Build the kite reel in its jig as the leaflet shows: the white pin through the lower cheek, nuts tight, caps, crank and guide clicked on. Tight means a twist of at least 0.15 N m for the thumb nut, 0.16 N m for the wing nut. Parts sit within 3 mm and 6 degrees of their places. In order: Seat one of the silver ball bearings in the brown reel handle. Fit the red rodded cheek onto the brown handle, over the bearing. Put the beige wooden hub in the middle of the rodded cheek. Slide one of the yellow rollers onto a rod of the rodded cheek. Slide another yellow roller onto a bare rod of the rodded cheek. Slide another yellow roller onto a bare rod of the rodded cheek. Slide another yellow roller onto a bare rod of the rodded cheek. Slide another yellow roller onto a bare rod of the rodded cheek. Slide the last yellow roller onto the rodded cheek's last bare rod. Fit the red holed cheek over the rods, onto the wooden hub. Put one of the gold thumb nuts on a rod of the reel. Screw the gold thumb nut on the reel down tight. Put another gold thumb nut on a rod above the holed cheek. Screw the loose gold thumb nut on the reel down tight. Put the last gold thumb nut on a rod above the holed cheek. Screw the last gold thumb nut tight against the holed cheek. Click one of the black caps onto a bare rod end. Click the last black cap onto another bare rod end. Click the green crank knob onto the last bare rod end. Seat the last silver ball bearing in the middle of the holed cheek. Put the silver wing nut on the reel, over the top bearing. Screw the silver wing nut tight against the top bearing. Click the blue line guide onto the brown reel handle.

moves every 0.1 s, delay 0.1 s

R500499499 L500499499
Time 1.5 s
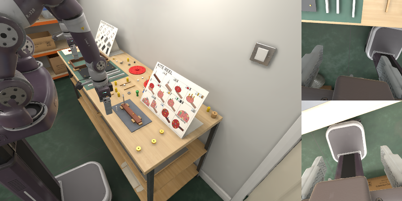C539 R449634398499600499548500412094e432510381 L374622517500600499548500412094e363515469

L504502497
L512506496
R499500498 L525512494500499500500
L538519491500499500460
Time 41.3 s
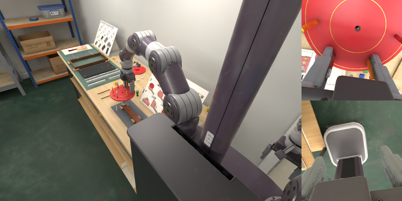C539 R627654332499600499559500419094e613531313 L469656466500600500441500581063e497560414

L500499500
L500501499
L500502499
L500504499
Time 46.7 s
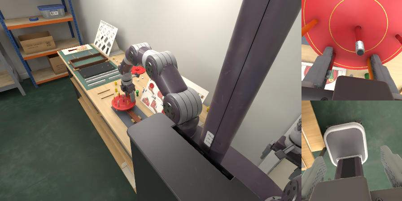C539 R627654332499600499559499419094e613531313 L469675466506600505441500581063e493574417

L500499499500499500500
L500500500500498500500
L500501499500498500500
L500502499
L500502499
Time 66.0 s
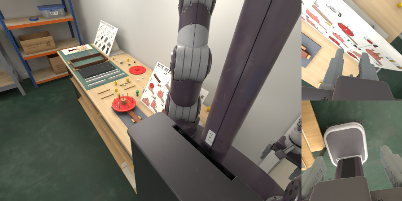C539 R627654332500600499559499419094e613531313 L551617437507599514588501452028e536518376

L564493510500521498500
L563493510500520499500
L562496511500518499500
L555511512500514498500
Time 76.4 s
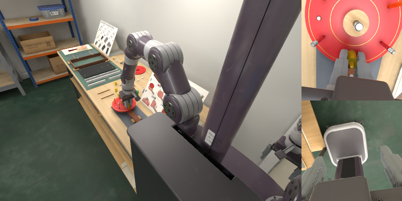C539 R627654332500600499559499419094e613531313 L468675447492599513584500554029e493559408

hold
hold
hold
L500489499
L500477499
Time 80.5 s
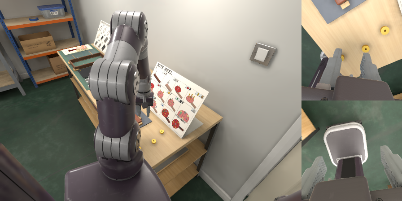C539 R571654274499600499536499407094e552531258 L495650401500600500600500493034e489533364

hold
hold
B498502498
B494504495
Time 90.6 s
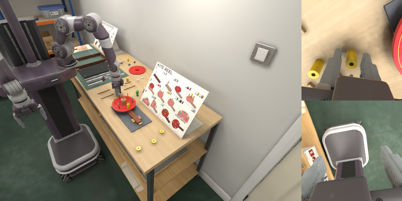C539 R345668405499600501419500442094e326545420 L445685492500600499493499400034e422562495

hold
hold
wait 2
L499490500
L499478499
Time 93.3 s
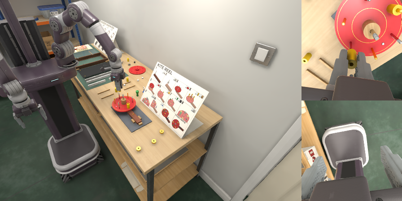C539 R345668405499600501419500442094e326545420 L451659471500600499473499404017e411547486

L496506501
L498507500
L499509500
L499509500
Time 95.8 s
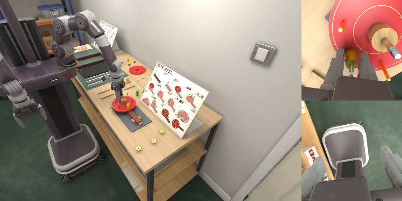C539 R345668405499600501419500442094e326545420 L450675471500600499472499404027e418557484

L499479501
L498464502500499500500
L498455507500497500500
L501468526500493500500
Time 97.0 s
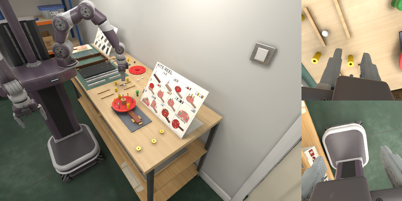C539 R345668405499600501419500442094e326545420 L453665517500600498519498402034e416550513

L502511557501483500500
L501511549501487500500
L501512538502491500500
L500512523502494499500
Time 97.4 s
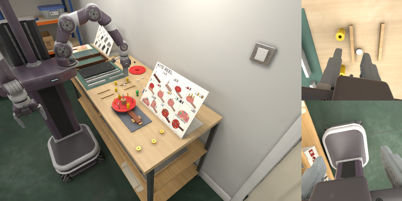C539 R345668406499600501419500442094e326545420 L455670537500600499539499408034e417555523

L500511511501497499500
hold
L499501501
hold
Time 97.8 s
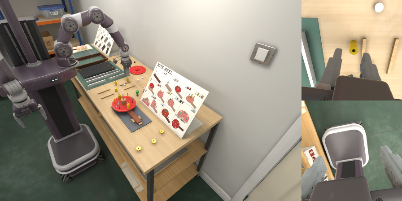C539 R345668405499600501419500442094e326545420 L455674544500600500544499410034e419559528

hold
L499505498
L500512497
L500520497
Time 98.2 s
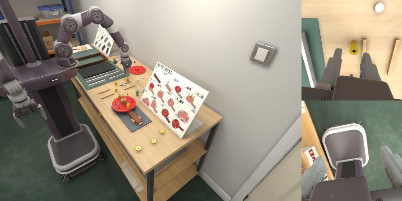C539 R345668405499600501419500442094e326545420 L455676543500600500544500410034e420561528

L500523498
L499518499
L499510500
L499504500
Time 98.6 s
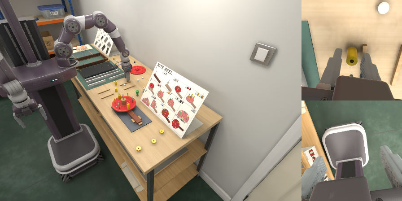C539 R345668406499600501419499442094e326545420 L455685543500600500544500410034e423567529

hold
hold
L499499500500500500466
hold
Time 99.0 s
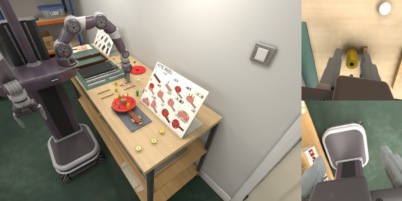C539 R345668405499600501419500442094e326545420 L455686543500600500544500410034e424567529

hold
hold
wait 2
L499490500
L499480499
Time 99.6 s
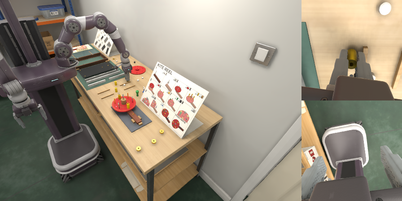C539 R345668405499600501419499442094e326545420 L455685543500600500544500410016e423566529

L498467493500502500500
L497460485500505501500
L495467468500509501500
L493480451500513501500
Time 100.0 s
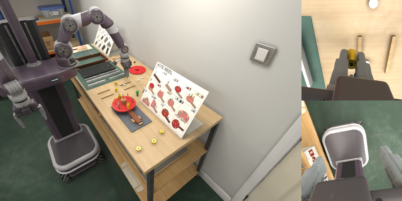C539 R345668406499600500419499442094e326545420 L455673540501600500541500409016e419557525

L493487443499516500500
L493489442499518500500
L492489443499519501500
L492489443499520501500
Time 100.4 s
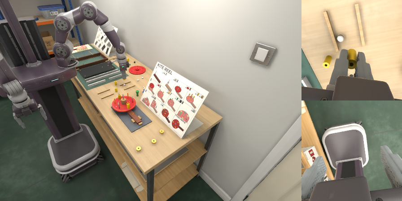C539 R345668405499600501419499442094e326545420 L452666514501600501516501401016e414548507

L492489442498520500500
L492489442498520500500
L492488442499520500500
L492488443499519501500
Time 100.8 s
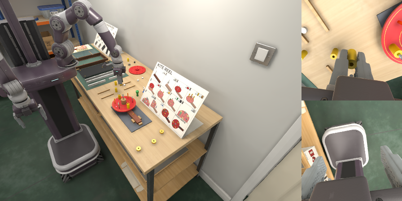C539 R345668405499600500419499442094e326545420 L450661489501600501486501401016e410545494

L492489443499518501500
L492490445498516501500
L493493453498512500500
L494497463499509500500
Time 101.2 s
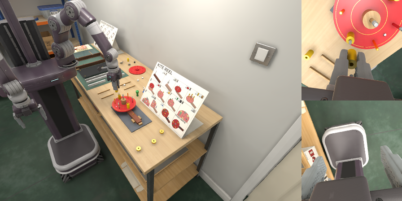C539 R345668405499600501419499442094e326545420 L447657468500600501464501407016e407545485

L496504477499506500500
L498507489499503500500
L499506497
hold
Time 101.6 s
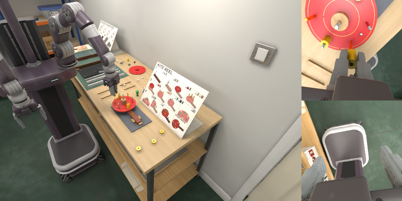C539 R345668405499600501419500442094e326545420 L446658457500600500455500411016e408547479

L499499501
hold
L498500501
L496504502
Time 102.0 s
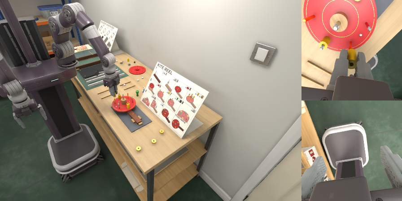C539 R345668405499600501419500442094e326545420 L446659457500600500455500411016e408547479

L494507504500501500500
L496507504
L498507502
L499509500
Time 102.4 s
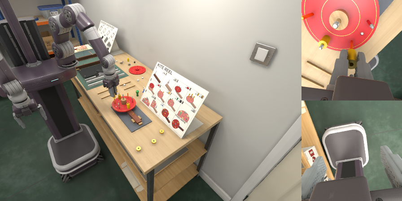C539 R345668405499600501419500442094e326545420 L445662458500600500454500411016e409548478

L499511500
L499507500
hold
hold
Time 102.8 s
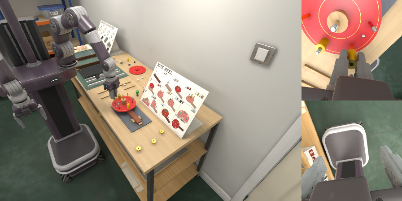C539 R345668405499600501419500442094e326545420 L445666458500600500454500411016e410550477

L498505501
L499512501
L499516500
L499518500
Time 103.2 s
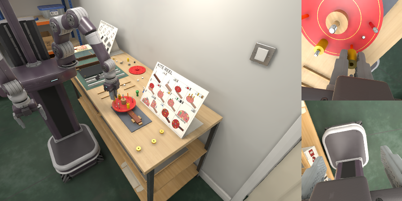C539 R345668405499600501419500442094e326545420 L445669458500600500454500411016e412554476

L499514501
L500508500
L499503500
hold
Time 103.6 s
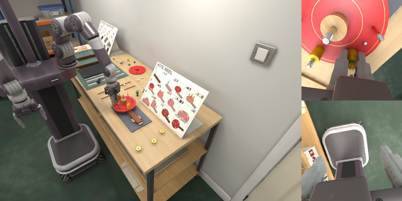C539 R345668405499600501419500442094e326545420 L445675458500600500454500411016e414557475

hold
L499499501500500500514
L499499501500500500511
hold
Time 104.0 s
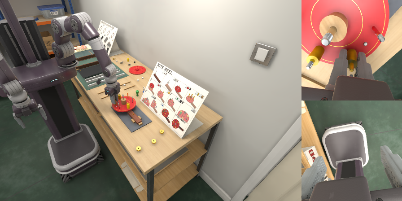C539 R345668405499600501419500442094e326545420 L445675458500600500454500411028e414557475

hold
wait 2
L499489500
L499477501
L498462504500499500500
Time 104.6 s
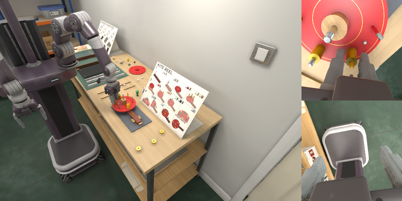C539 R345668405499600501419499442094e326545420 L445671458500600500454500411027e412553476

L498453510500497499500
L499466531499494499500
L500487552499491499507
L501500562500488498500
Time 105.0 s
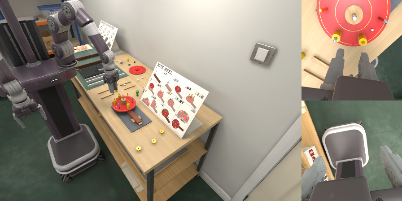C539 R345668405499600501419500442094e326545420 L445657471502600498462499408034e405543487

L501504564500487498500
L500505564500486497500
L500505564501485497500
L499505564501485497500
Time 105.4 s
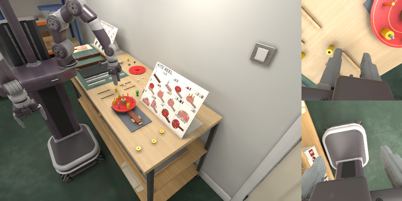C539 R345668405499600501419500442094e326545420 L445659498506600497482499402034e405542501

L500504564501484496500
L499505565502484496500
L499505565502483497500
L500504565502482497500
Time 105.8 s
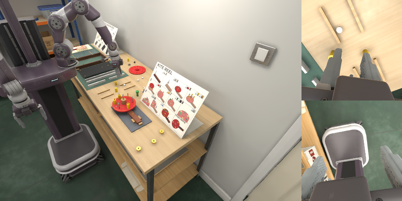C539 R345668405499600501419500442094e326545420 L445662525512599499506499400034e405544515

L500505566502482496500
L500505566502482496500
L499504565503483496500
L499504566503482497500
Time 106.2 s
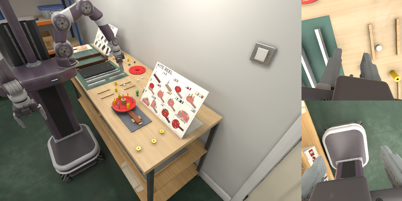C539 R345668406499600501419500442094e326545420 L446664550516599503528498404034e405547526

L499504566503482497500
L499505565503483497500
L499505565503483497500
L498504565504483497500
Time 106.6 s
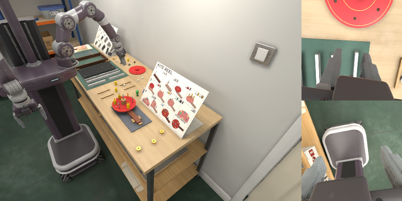C539 R345668406499600501419500442094e326545420 L446666578519598510552499414034e405553540

L498504565504484497500
L499504565503485497500
L499505565503485498500
L499505564504486498500
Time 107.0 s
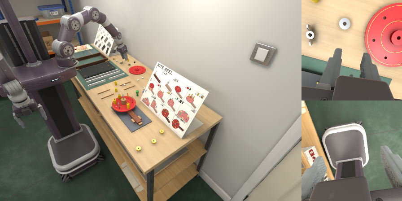C539 R345667406499600501419500442094e326545420 L446668609519597518572499431034e404566557

L499504562504488498500
L498505554503490498500
L498507545503492498500
L499509528502495499500
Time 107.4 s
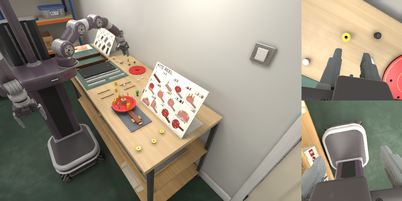C539 R345667406499600501419500442094e326545420 L445671631518596523581499441034e404577565

L499510513502497500500
L500506504
hold
hold
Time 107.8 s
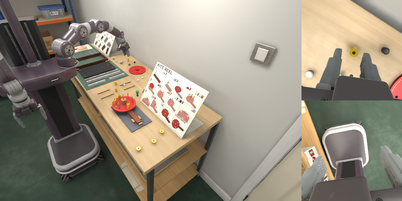C539 R345667406499600500419500442094e325545420 L445674636517595526583500444034e404586569

L499499499
L499501499
L501506499
L502512498
L503518499500500499500
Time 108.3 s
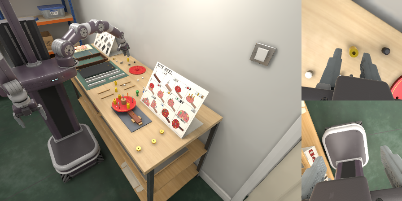C539 R345667406499600500419500442094e326545420 L445676636517595526583500444034e405587569

L502522501
L501518502
L501511501
hold
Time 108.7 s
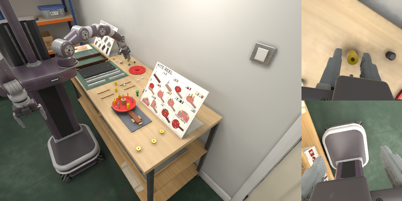C539 R345667406499600500419499442094e326545420 L447685637517595526583500444034e406596570

L499500499
L499499499
L499499499500500500466
hold
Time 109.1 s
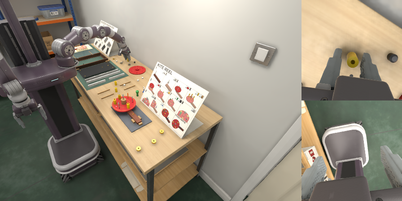C539 R345668406499600500419500442094e326545420 L447686637518595526583500444034e406596570

hold
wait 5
L500499498
hold
hold
